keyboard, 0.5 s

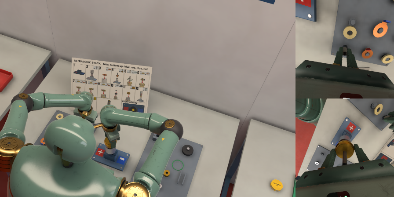R -73 1480 869, 0 100 0, -45 0 89, 57. L -207 1605 1033, 0 100 0, -94 0 33, 14. Base. Camera 1641, 6 79 60, 100 -7 0

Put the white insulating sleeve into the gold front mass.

R> f1 s1 z15 L> x4
